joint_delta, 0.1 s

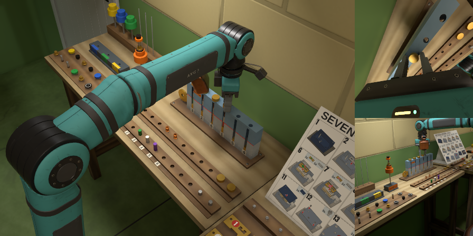R joints 8 3 92 0 84 -130, 684 -87 138, 0 0 -100, -85 -53 0, 31. Camera -64 -468 885, 57 44 -70, 60 -80 -1

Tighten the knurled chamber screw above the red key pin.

R501501499500502192500
